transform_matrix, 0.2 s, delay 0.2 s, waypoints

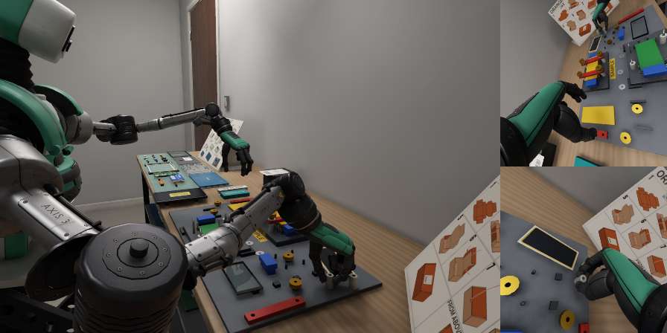R 592 -275 35, 1 -1 -100, 94 -33 1, 7, tips 15 34 124, 24 55 126, 6 57 125, -10 40 63, -21 39 57. L 579 228 148, 1 -1 -100, -50 87 -1, 65, tips 15 -7 124, 24 -87 125, 6 -87 125, -10 -40 66, -21 -39 60. Base. Camera 212 -714 400, 40 89 -23, 91 -41 1
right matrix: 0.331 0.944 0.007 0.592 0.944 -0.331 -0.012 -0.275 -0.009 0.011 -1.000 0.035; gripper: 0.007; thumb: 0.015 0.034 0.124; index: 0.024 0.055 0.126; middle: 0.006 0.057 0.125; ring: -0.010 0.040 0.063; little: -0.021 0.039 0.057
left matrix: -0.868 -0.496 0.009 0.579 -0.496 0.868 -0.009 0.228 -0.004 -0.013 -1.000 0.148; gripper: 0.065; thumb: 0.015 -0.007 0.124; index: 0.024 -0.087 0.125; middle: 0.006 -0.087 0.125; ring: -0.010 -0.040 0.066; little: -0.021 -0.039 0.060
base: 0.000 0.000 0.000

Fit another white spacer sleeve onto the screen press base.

right matrix: 0.331 0.944 0.008 0.577 0.944 -0.331 -0.012 -0.240 -0.009 0.011 -1.000 0.067; gripper: 0.000; thumb: 0.016 0.043 0.121; index: 0.022 0.048 0.124; middle: 0.006 0.052 0.123; ring: -0.010 0.040 0.059; little: -0.020 0.040 0.054
left matrix: -0.866 -0.500 0.010 0.579 -0.500 0.866 -0.012 0.228 -0.003 -0.015 -1.000 0.148; thumb: 0.015 -0.006 0.125; ring: -0.010 -0.040 0.065
